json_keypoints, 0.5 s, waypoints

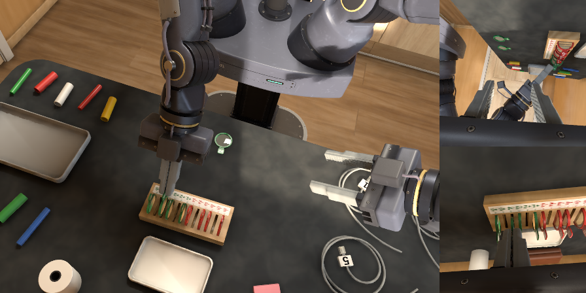R 560 -54 67, 53 1 -85, -3 100 0, 1. L 492 188 164, -21 -84 -49, 98 -19 -10, 50. Camera 815 85 659, -52 -11 -84, -32 94 7
{"right": {"points": [497.2, -55.9, 168.9, 560.6, -64.8, 66.8, 560.0, -43.9, 66.8]}, "left": {"points": [517.4, 289.4, 222.8, 525.9, 181.6, 160.2, 457.7, 194.9, 166.9]}}

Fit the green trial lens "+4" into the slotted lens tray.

{"right": {"points": [497.1, -55.7, 156.2, 560.6, -71.5, 54.1, 559.6, -36.6, 54.1]}, "left": {"points": [517.2, 289.3, 222.9, 525.7, 181.6, 160.2, 457.5, 194.9, 166.9]}}
